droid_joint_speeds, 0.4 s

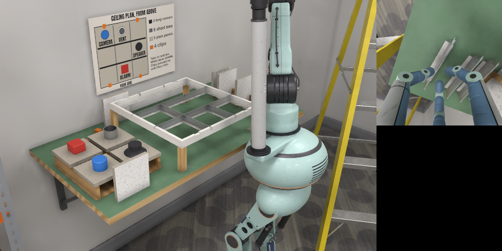R joints 53 27 123 11 28 -63, 233 -329 57, 0 1 -100, 100 -1 0, 26, tips 0 -20 147, 19 11 146, -18 11 146. Torso joints 303. Base. Camera -790 1264 891, 63 -62 -47, -70 -72 0

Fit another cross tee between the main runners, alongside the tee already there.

[-0.01, 0.15, 0.01, 0.07, -0.16, -0.07, 0.92, 0.000, 0.015, 0.000, -0.009, -0.004, 0.000, 0.011, -0.008, 0.000, 0.000, 0.000, 0.000, 0.000]
